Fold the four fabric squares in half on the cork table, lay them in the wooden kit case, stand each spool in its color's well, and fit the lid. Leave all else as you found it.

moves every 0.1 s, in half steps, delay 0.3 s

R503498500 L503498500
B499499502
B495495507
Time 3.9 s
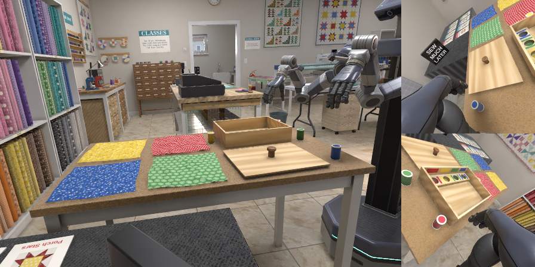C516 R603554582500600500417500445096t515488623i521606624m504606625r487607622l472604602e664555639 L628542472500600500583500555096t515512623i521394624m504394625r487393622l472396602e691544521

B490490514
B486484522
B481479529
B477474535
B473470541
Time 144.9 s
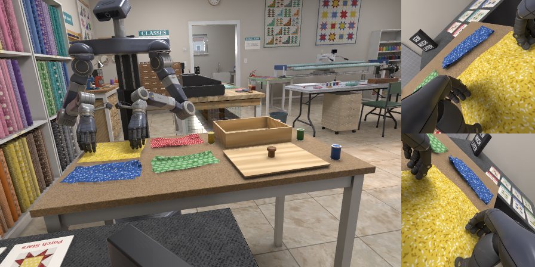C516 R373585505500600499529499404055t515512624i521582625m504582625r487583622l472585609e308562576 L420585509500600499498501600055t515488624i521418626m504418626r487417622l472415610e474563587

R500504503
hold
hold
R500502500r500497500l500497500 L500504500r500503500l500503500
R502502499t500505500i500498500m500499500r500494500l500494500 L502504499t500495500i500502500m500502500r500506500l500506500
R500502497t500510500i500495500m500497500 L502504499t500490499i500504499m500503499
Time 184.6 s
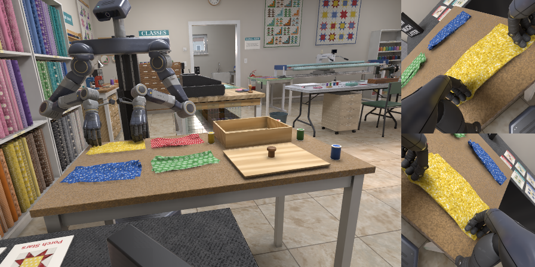C516 R368585532495599516529517406050t515514624i521579625m504580625r487580622l473581609e290550574 L414585540499599516498484599050t515486625i521420626m504420625r487421622l472418609e475563596

L500502503i500496501
R498494501 L500494503i500495501m499501501
R498486501 L500486503
R500482500m500501500 L500482500m500501500
R502482499497498500500t500502500i500498500m500498500r500498500l500498500 L502482499t500498500i500502500m500503500r500502500l500502500
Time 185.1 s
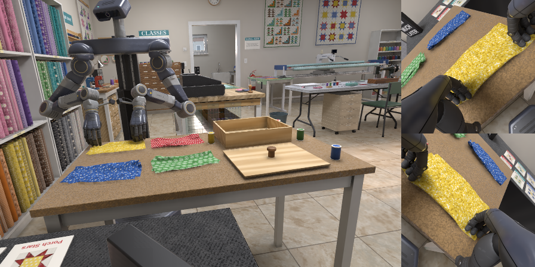C516 R368585532495599516529517406050t515514624i521579625m504579625r487580622l473581609e290550574 L414586540499599517498483599048t515486625i521424625m504420625r487421622l472418609e475563596

R506488498492494496500t500504500m500499500r500494500l500494500 L500488494492504499500t500495499i500503499m500502499r500506500l500507500
R509494495488492495500t500502500r500498500l500497500 L501496492484510500500t500498500i500502500m500502500r500502500l500503500
R515498490485490494500t500502500i500498500m500499500r500498500 L500500487483512501500t500497500i500502500m500501500r500501500
R520500486482488494500t500506499i500496500m500498500r500499500l500500501 L500500484483512501500t500499500m500501500r500501500l500500501
R521502488485490494500t500500499i500499500m500499500l500499500 L500500482484510500500t500497500i500502500l500501500e527486501
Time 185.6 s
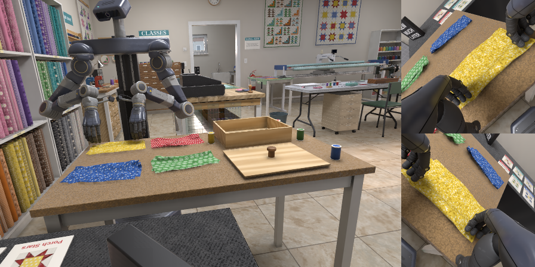C516 R368582531496599512532513406046t515516624i521578626m504578625r487576622l473577609e290550574 L414582539500599513501487599044t515483624i521423625m504423625r487424622l472423609e472564596

R517502489488492495500t500504500i500497500m500499500l500499500 L501498483487508500500t500499500m500502500
R512500492t500500501i500499500m500499500 L499498490t500497500i500502500m500501500
Rt500502500i500498500 L500500497t499500500i500501500m500502500
Rt500499500i500501500m500498500 L500500500498500501500t500501500
Ri500501500
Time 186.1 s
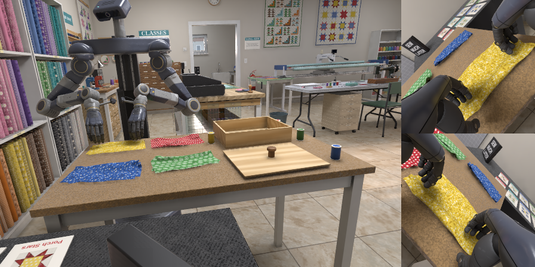C516 R373582527500600499541499409040t515520624i521574626m504576625r487575622l473577609e288548573 L414582534500600500510500599040t515480624i521425625m504424625r487425622l472423609e481560595

hold
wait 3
R500500500
hold
hold
R498508504496500498500 L498508504497500500500
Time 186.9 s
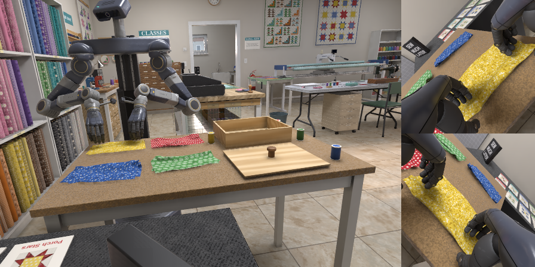C516 R373582527500600499541499409040t515520624i521575626m504574625r487575622l473577609e288548573 L414582533500600499510501599040t515481624i521426625m504426625r487425622l472423609e482559595

R498516507492500496500 L498518507493500501500
R498518507492500496500 L498520507490500501500
R500516506493500498500e484486500 L498518507493500501500
R501512504496500498500e487486490 L498514504496500501500
R500508503e491488486 L501508502
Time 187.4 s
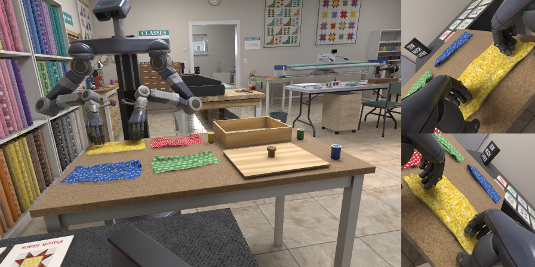C516 R373584527502600495541495409040t515520624i521575626m504574625r487575622l473577609e286546574 L414584534499600496510504599040t515481624i521426625m504426625r487425622l472423609e485558595

L501506502
hold
R500504500
hold
Ri500499500r500496500l500497500 Lr500502500l500502500
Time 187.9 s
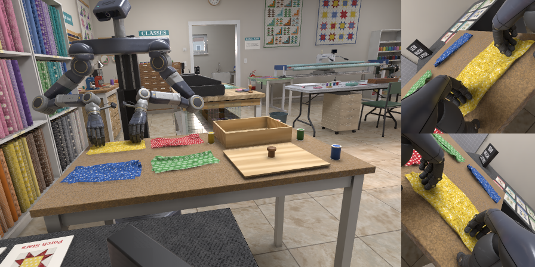C516 R373586528503600493541492409039t515520624i521575626m504574625r487575622l473577609e284543573 L414586534499600493510507599040t515481624i521426625m504426625r487426622l472423609e488556595

Rt500505500i500497500m500499500r500494500l500494500 Lt500496500i500503500m500501500r500506500l500506500
R500504497t500506500i500496500 L500504497t500494499i500504499
Rt501508499i500496499m500498500r500497500 L502504496t500492499i500504499m500502499l500504500
R500504494t501507499i500497499m500498500r500498500l500498500 L500504494t500493500m500502500r500502500l500502500
Rt501508499i500497500m500497500r500497500l500498500 L500504494t500494499i500502500m500502500l500502500
R500502494t500504500l500498500 L502504496r500502500
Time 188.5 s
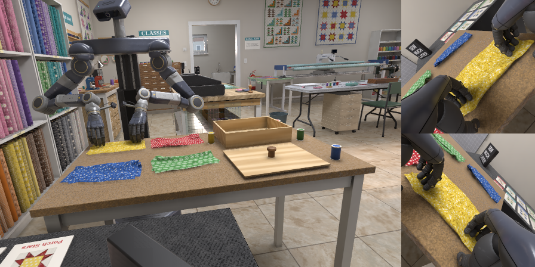C516 R373586528503600493541493409036t515521624i521571626m504573625r487570622l473571609e284543573 L414587534499600493510507599036t515479624i521429625m504427625r487431622l472429609e487556595

Rt500506499i500498500m500498500r500498500l500498500 L502504496t500493499i500503500m500502500r500502500l500502500
R502502496i500498500m500498500r500498500l500497500 L502502496t500497500i500501500
Rt500505499i500497499m500497500r500497500l500497500 L502502496t500495500i500502500m500502500r500502500l500502500
R500500497t500502500i500498500 L502502496t500497500m500502500l500502500
R500500497t500504500i500498500m500498500r500498500l500498500 Lt500495499i500502500m500502500r500502500
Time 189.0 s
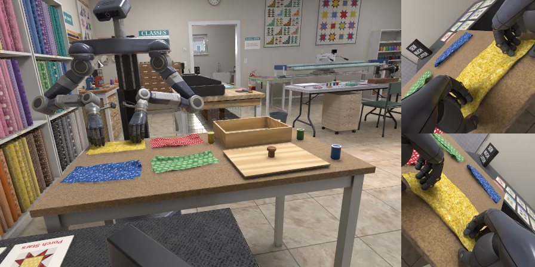C516 R373587527503600493541493409027t516527624i521568625m504570625r488566622l473569609e284543572 L414587533499600493510507599028t515474623i521432625m504429625r487433622l472431609e487556595

R500500497t500501500 L500502497t500497500i500502500m500502500r500502500l500502500
R500500497t500504500i500497500m500498500r500498500l500498500 L502502496t500495499i500503500m500502500r500502500l501502500
R500500497t500504499i500497499m500498499r500498500l500498500 Lt500498500i500501500r500502500l501502500
R502500499t500504499i500497499m500498499r500498500l500498500 L500502497t500496500i500502500m500502500r500502500l500502500
R502498499t500504500i500498500m500498500r500498500l500498500 L500500497t500496500i500502500m500502500l500502500
